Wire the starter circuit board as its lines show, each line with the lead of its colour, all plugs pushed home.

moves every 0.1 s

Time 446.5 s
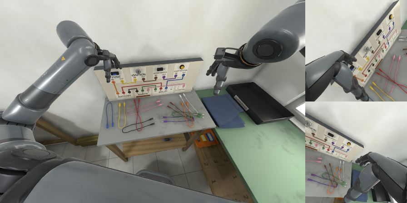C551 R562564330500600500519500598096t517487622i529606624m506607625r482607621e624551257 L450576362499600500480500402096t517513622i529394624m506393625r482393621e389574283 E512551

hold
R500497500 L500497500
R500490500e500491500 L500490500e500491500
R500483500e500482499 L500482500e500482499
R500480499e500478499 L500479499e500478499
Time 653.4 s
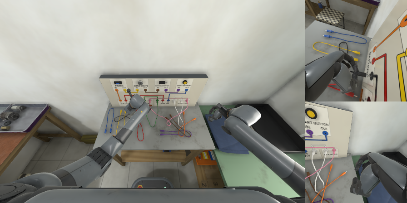C549 R588631337465593512556510582011t518527607i526565609m506544575r487540567e620586224 L458658378508569572574447542000t515462607i524447609m506455563r486458556e446615271 E500549

L499494502
L499493502
L499492502
L499492503
L500494503
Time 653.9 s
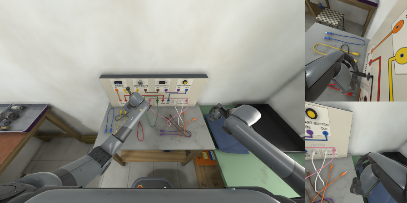C549 R588631337465593512556510582011t518527607i526565609m506544575r487540567e620586224 L458654379508569572574447543000t515462607i524447610m506455563r486458556e446615272 E500549

hold
hold
hold
L501499504
L501499508
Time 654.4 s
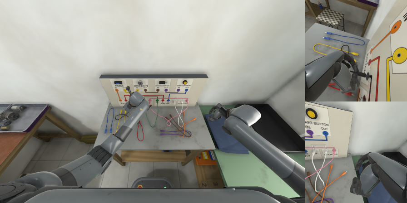C549 R588631337465593512556510582011t518527607i526565609m506544575r487540567e620586224 L458654380508569572574448543000t515461607i524447610m506455563r486458556e446614273 E500549

L501498511
L501498513
L501498514
L501498514
L501498513
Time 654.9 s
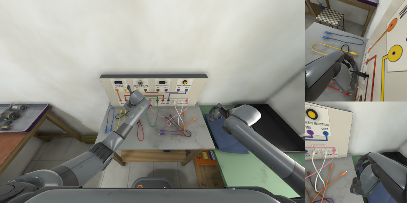C549 R588631338465593512556510582011t518527607i526565609m506544575r487540567e620586225 L458654383507569572573448543000t514460606i525446609m506455563r486458556e447613276 E500549

hold
hold
L501498506t504495498i499509495m500500501r500500501
L501498502t504502500i500501498m500501505r500501504
L501499502t504510502i501492499m500500506r500501505
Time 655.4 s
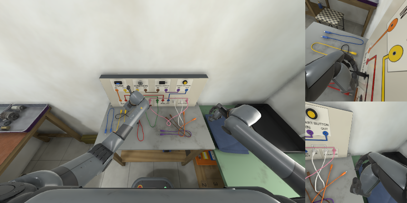C549 R589631337465593512556510582011t518527607i526565609m506544575r487540567e620586224 L458654382507569572573447543000t514461605i525445609m506456566r487458559e447613274 E500549

L501499502t503512502i501489500m500502508r500503507
L501498501t504513503i501489501m500501509r500502507
Lt501507501i500495501m500500508r500501505
Lt500502500i500499500m500499506
R499500501 L499501499r500499501
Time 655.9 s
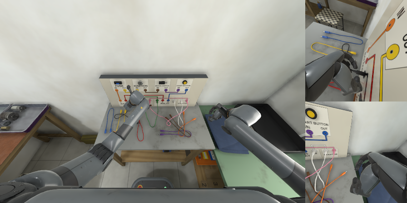C549 R588631337465593512556510582011t518527607i526565609m506544575r487540567e620586224 L458654382508569572574447542012t517473608i526434609m506456577r487460566e447613274 E500549

L498497497
L498492495m500499501
L498487491500502500500m500499499
R500499499 L499483488499505501500m500500497
L500484485498513502500e484507486
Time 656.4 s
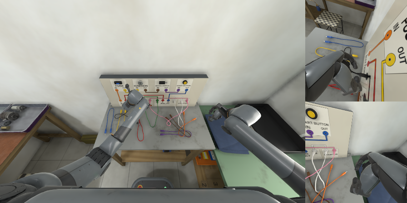C549 R588631337465593512556510582011t518527607i526565609m506544575r487540567e620586224 L458647377512570571577448538012t517473608i526434609m506456576r487460567e445615271 E500549

L500489483498522503500e476507482
R500500500 L500495483497527504500e473506480
L501499485497530505500e472504481
L502503487498531506500e471501483
L503505488498532506500e470499485
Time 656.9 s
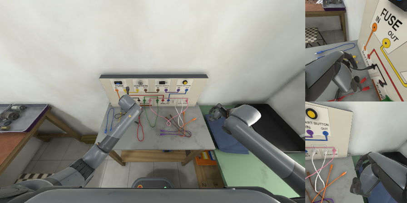C549 R588631337465593512556510582011t518527607i526565609m506544575r487540567e620586224 L460647368539576553590458494012t517473608i526435609m506456575r487460567e431618261 E500549

L502506488498532505500e470496487
L502506488499532505500e470494488
L502506488500531506500e470492490
L502505489501531506500e472490492
L503506489501532506500e472488494
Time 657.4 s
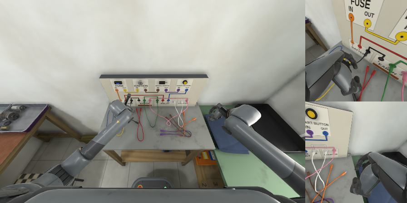C549 R588631337465593512556510582011t518527607i526565609m506544575r487540567e620586224 L462650361553582523575468442012t517473608i526435609m506456575r487460567e415614255 E500549

L503506490502531505500e473486497
L503505490502531505500
L502505489503531505500
L503505489504532504500
L504507489504532504500
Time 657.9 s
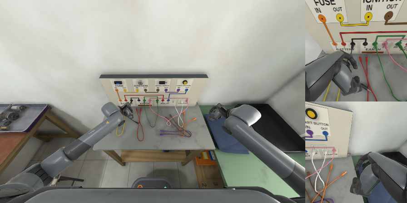C549 R588631337465593512556510582011t518527607i526565609m506544575r487540567e620586224 L464654354550587495531477408012t517473608i526435609m506456575r487460567e401605254 E500549

L504508490504531504500
L503510490504530504500
L503511492504527503500
L503514493503522502500
L502516495502514501500
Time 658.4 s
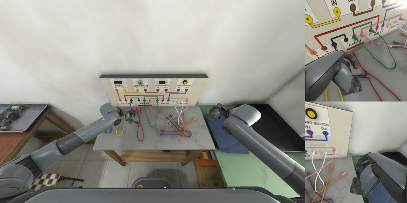C549 R588631337465593512556510582011t518527607i526565609m506544575r487540567e620586224 L465661348538590479484484403012t517473608i526435609m506456575r487460567e394597259 E500549

L501516498501507501500
L500510499
L500503499
hold
L500500500
Lt500497500i500503500
